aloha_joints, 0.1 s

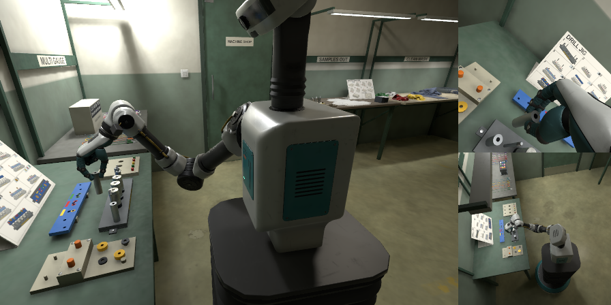R joints 34 31 119 40 -106 7, 507 -312 206, 4 1 -100, 97 23 4, 11, tips 15 32 124, 24 58 125, 7 59 126, -10 42 56, -22 41 51. Torso joints 345. Base. Camera 198 423 555, -16 -91 -38, -98 18 0
[0.594, 0.535, 2.069, 0.704, -1.842, 0.117, 0.12, 0.015, 0.032, 0.124, 0.024, 0.058, 0.125, 0.007, 0.059, 0.126, -0.010, 0.042, 0.056, -0.022, 0.041, 0.051, 0.345, 0.000, 0.000, 0.000]

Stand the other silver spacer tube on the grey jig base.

[0.532, 0.731, 2.105, 0.821, -1.755, 0.257, 0.00, 0.016, 0.049, 0.118, 0.022, 0.050, 0.122, 0.006, 0.048, 0.121, -0.010, 0.043, 0.056, -0.021, 0.041, 0.051, 0.345, 0.000, 0.000, 0.000]
